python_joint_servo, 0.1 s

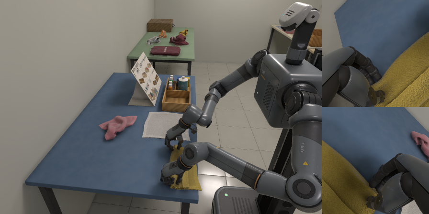R joints 41 22 -66 99 18 -82 72, 520 51 22, -12 0 -99, 99 9 -12, 16, tips 17 31 124, 25 63 125, 6 63 124, -13 40 66. L joints 11 62 -36 117 33 -60 47, 518 268 18, -12 0 -99, -99 7 12, 18, tips 17 -29 123, 25 -64 125, 6 -62 125, -13 -40 67. Torso joints 660. Base. Camera 500 901 789, 9 -85 -52, -99 -11 -1
right.servo_j([0.708, 0.390, -1.146, 1.732, 0.306, -1.430, 1.251])
right.gripper.move(0.016)
right.move_thumb(0.017, 0.031, 0.124)
right.move_index(0.025, 0.063, 0.125)
right.move_middle(0.006, 0.063, 0.124)
right.move_ring(-0.013, 0.040, 0.066)
left.servo_j([0.183, 1.083, -0.630, 2.042, 0.577, -1.049, 0.817])
left.gripper.move(0.018)
left.move_thumb(0.017, -0.029, 0.123)
left.move_index(0.025, -0.064, 0.125)
left.move_middle(0.006, -0.062, 0.125)
left.move_ring(-0.013, -0.040, 0.067)
torso.move(0.660)
base.move(0.000, 0.000, 0.000)

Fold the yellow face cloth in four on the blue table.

right.servo_j([0.702, 0.393, -1.148, 1.740, 0.303, -1.435, 1.254])
right.gripper.move(0.008)
right.move_thumb(0.017, 0.036, 0.124)
right.move_index(0.025, 0.058, 0.125)
right.move_middle(0.006, 0.059, 0.125)
left.servo_j([0.173, 1.089, -0.627, 2.049, 0.574, -1.045, 0.819])
left.gripper.move(0.011)
left.move_thumb(0.017, -0.031, 0.123)
left.move_index(0.025, -0.059, 0.125)
left.move_middle(0.006, -0.057, 0.125)
